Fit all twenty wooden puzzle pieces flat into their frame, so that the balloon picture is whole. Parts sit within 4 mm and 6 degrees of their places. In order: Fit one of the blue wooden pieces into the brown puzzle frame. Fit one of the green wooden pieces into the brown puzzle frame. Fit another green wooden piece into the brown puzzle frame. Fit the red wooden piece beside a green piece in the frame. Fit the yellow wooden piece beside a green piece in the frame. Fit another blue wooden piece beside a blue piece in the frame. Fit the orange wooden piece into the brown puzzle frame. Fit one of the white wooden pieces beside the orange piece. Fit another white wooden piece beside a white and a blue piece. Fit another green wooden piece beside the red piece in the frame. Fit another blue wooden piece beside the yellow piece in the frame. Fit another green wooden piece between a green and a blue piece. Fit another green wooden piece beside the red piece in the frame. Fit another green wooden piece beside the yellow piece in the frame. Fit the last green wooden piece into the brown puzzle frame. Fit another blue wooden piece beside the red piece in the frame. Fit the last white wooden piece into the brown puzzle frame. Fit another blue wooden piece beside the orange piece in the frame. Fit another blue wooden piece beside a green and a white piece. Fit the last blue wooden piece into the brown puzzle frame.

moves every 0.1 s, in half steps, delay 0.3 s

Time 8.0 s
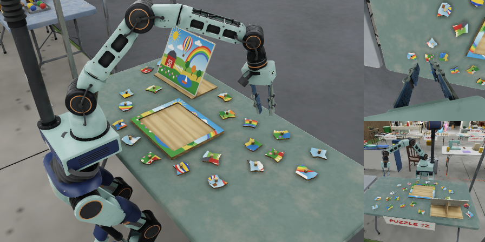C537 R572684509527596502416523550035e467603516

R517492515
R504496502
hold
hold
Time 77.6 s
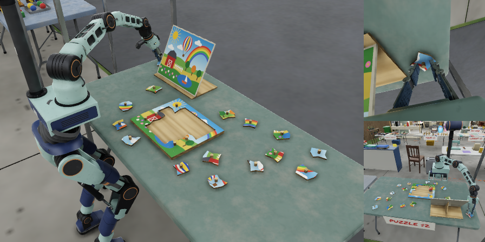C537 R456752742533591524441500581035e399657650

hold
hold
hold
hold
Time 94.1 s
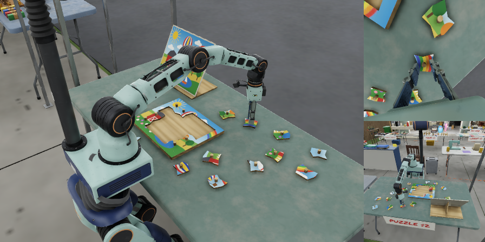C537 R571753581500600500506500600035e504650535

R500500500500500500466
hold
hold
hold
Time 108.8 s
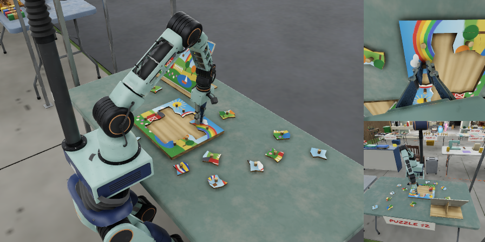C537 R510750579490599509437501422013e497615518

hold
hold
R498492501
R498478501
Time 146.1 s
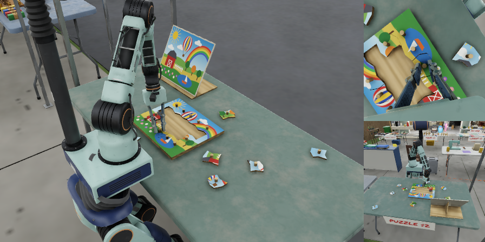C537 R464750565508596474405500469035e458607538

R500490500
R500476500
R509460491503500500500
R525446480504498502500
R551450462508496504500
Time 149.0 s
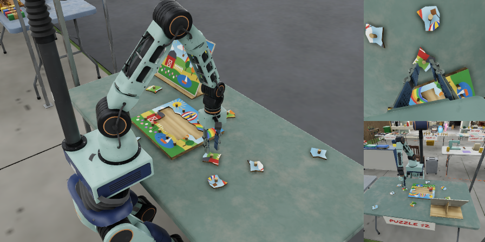C537 R521746521500600500410500455035e492599495

hold
hold
R500500500500500500466
hold
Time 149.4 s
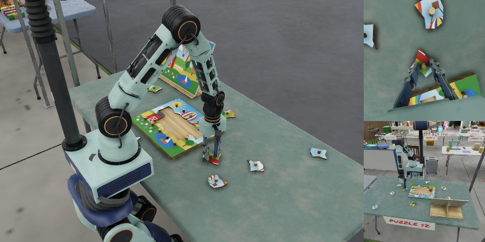C537 R521753521500600500410500455035e495602497

hold
hold
hold
hold
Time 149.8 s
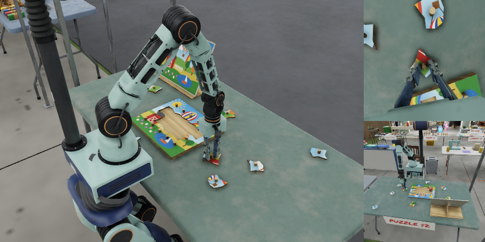C537 R521753521500600500410500455015e495602497

hold
hold
R498484501500502500500
R497468502500506500500
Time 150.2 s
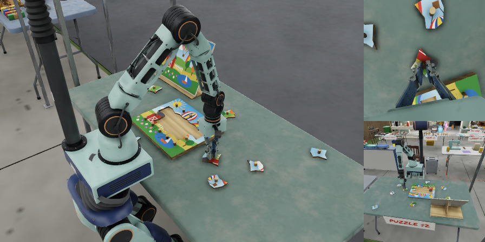C537 R521753521500600500410500455012e495602497

R486452515500524500500
R473448531500544500500
R451456559500562500500
R433472579501574502500
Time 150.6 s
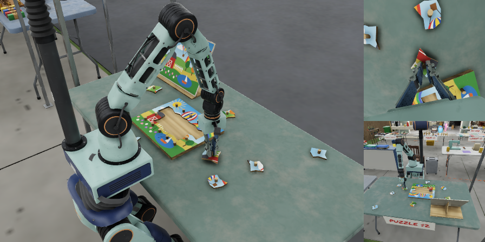C537 R520747523500600500407500463012e490598496

R424488590501580502500
R420496595501584502500
R419500598500586500500
R420502595500584500500
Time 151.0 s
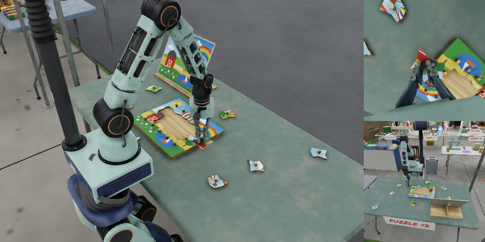C537 R507740538500600500401500514012e477593506

R420500595501582502500
R418500596501584502500
R420500595501584502500
R424500590500580500500
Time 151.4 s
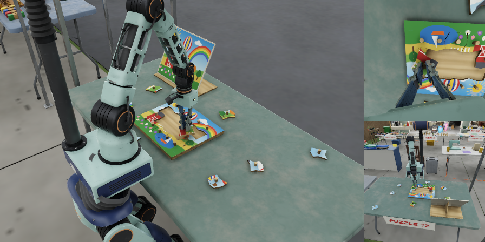C537 R491740559500600500429500570012e464595521

R430500581500572500500
R442502567502560499500
R462508546503544500500
R476516529503530500500
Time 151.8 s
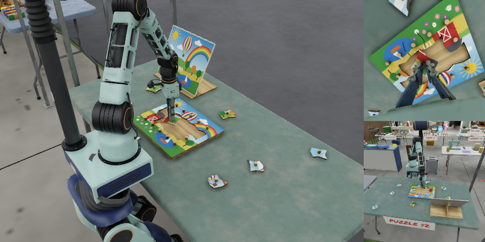C537 R474740579500600499480501598012e449600533

R490526514501516502500
R498532504
R500526500
R499516498
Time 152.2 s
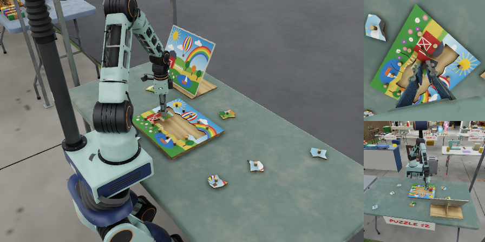C537 R469743586500600500504500600012e444604538

R500506500
hold
hold
hold
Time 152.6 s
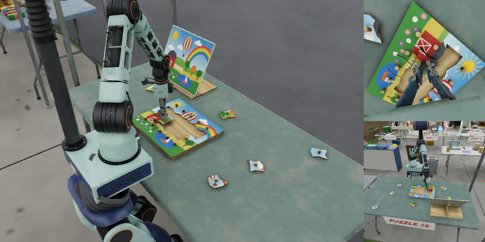C537 R469747586500600500505500600012e445606540

hold
R500502500
R501506502
R501508502
R501508502
R498508501
R496508501
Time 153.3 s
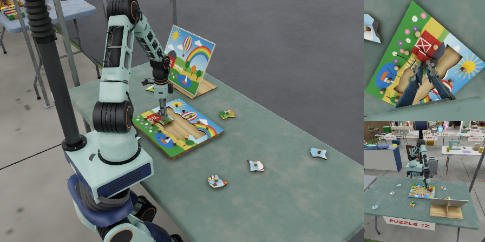C537 R469748586500600500505500600012e446607541

R494506499
R496506501
hold
R500502500
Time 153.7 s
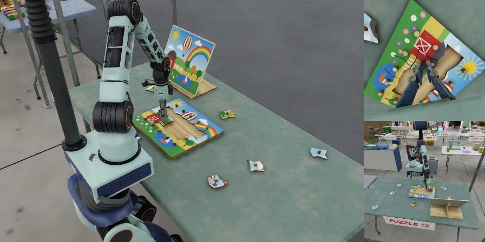C537 R468750587500600500505500600012e446608542

hold
hold
R500502500500500500522
hold
hold
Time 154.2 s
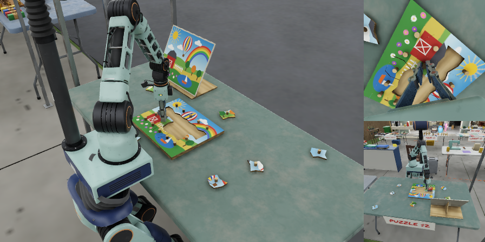C537 R468750587500600500504500600012e446608542

hold
hold
hold
R500490500
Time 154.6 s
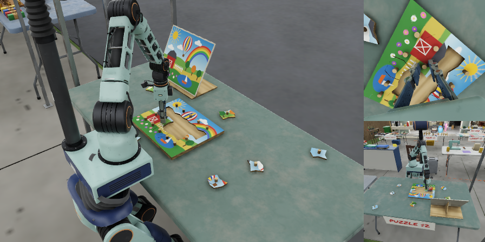C537 R468751587500600500504500600034e446608542

R500474500
R514456502500496500500
R536442506500490500500
R571450514500486500500
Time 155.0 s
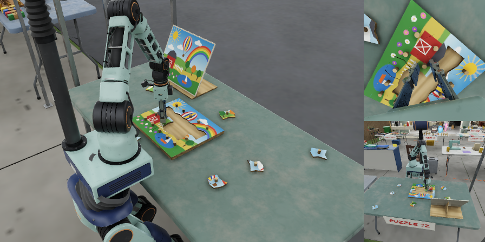C537 R468748587500600500504500600034e445606541

R603472518500480500500
R625488522500476500500
R629496524500476500500
R632500525500476500500
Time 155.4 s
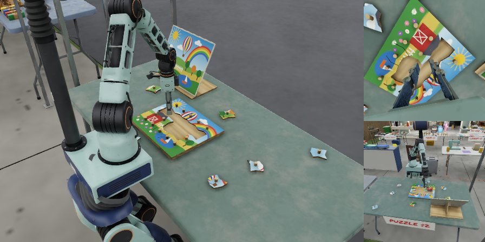C537 R482738589500600500494500600034e452604537

R629502524499478498500
R629500524500478497500
R629500524502476499500
R620500521502478499500
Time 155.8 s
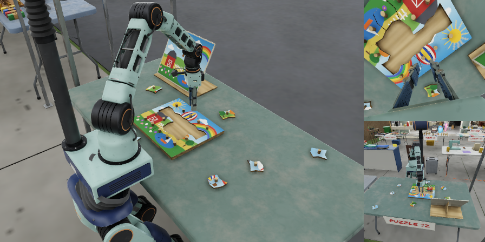C537 R511738594500600499476501597034e468613540

R604500520502482499500
R582500516502486499500
R558500510502490499500
R535500508502494499500
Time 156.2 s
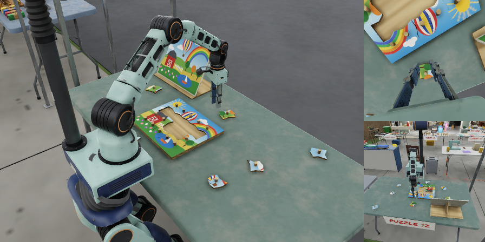C537 R536738598499600499460500592034e484627541

R515500504
hold
R498500501500500497500
hold
